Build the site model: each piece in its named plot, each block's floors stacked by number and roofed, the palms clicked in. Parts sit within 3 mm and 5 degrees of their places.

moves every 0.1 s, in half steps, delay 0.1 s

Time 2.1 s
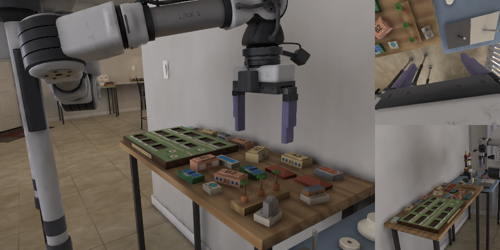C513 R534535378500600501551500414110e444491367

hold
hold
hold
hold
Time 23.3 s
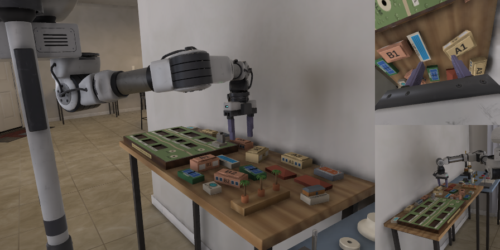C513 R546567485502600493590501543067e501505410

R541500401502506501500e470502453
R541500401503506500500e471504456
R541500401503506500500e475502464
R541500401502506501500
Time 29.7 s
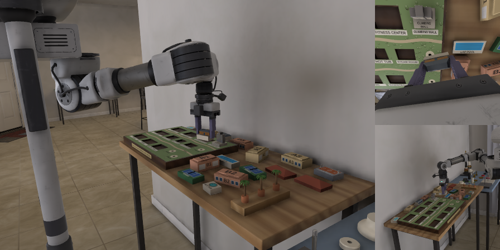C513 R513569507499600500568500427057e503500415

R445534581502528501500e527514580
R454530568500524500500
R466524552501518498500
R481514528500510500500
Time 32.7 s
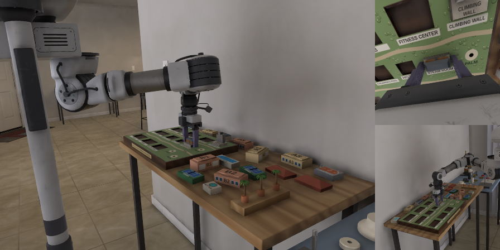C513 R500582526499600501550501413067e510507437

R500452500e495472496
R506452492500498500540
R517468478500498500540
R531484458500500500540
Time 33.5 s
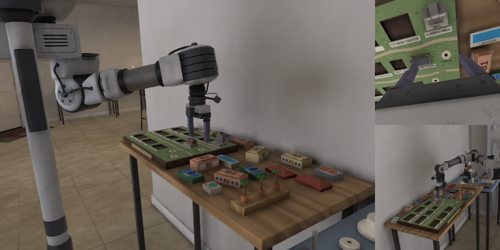C513 R508571515499600501550501414102e506501423

R562502417e470504433
R560508420498498499500e472502444
R556520425e476512452
R547534437e482520464
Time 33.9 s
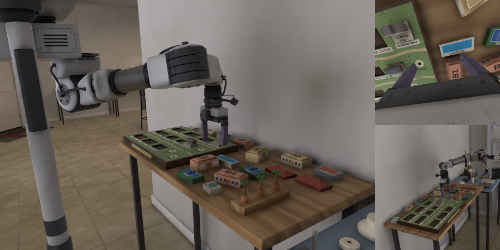C513 R523572495499600501552501414109e499502408

R532544457500498500500e490524477
R517540478e498518493
R506524492e500510497
R501512498
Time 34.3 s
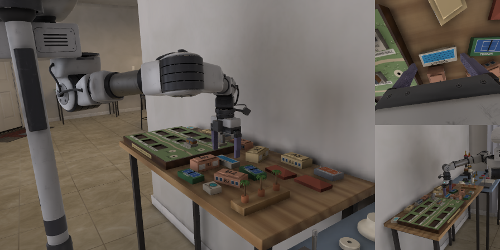C513 R531580485499600501553501415109e497506402

hold
hold
hold
R500504500
R500508500
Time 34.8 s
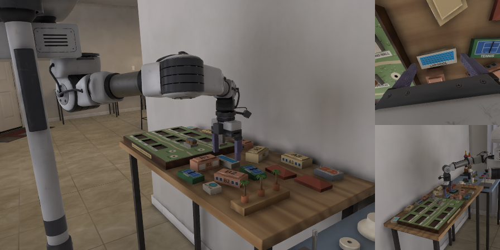C513 R531582485499600501553501415109e497507402

R500518500
R500524500
R500520500
R499512502
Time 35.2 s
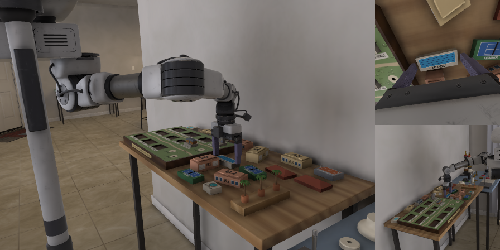C513 R531585485500600501553501415109e497509402

R499506502
R500502500
hold
R500500500500500500481
R500500500
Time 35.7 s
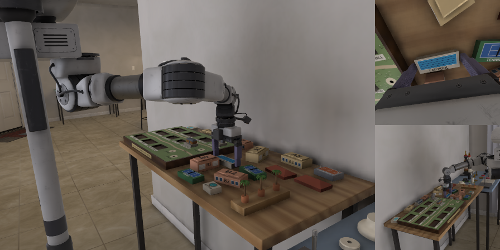C513 R531587485499600501553501415109e497510402

hold
hold
hold
hold
hold
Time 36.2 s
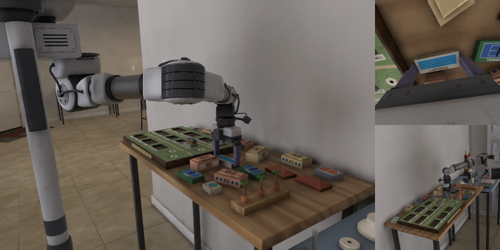C513 R531587485499600501553501415099e497510402

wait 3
R500492500
R499480502
R494458508
R487440520e503464512
R473432542e509456524
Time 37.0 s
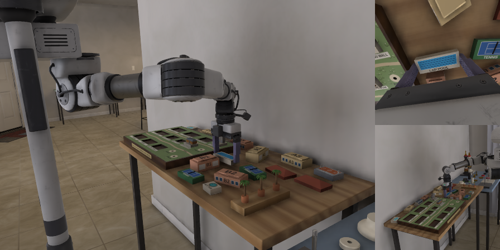C513 R530582486500600501553501415099e497508402

R459432564500502500500
R450448577
R445470584e528482563
R445486587e529486572
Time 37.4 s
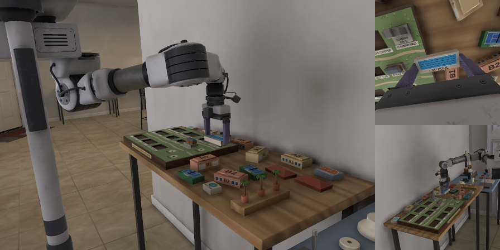C513 R524569496500600501552501415099e500500410

R444496588e528492576
R444500585e526500579
R444500585e522500584
R445500587e518498586
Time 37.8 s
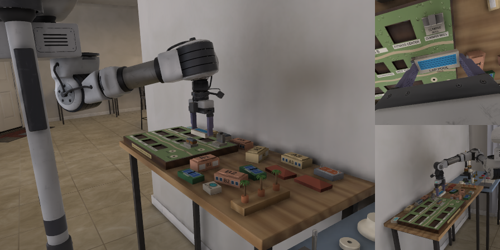C513 R510567517500600500552500414099e506498427

R445500587500502500500e515500591
R445500587e510502590
R444500585e505502591
R445500587e499502592
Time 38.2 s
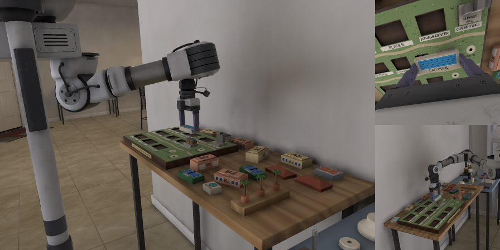C513 R497567536499600500551500414099e510498447

R444500588e494504595
R443504587e488506596
R444508585e482506594
R445516587e478514593
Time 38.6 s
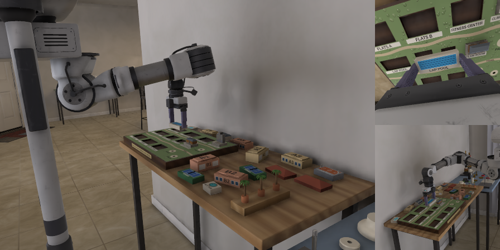C513 R485567555499600500551500414099e508499468

R445522587e472518594
R445530584e467520590
R447532581e464524585
R457528568e467522568
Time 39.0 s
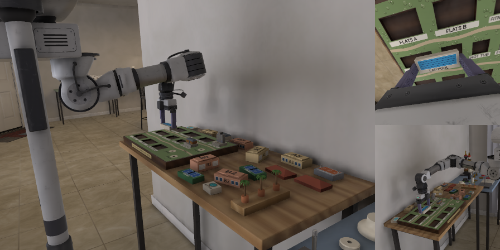C513 R472572574499600500551500414099e502502489

R469524549e473516550
R481514528503502500500
R493506512
R499502502500500500500
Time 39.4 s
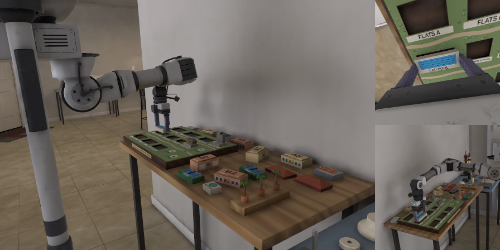C513 R465577585500600500551500414099e496506501

R500500500
hold
hold
hold
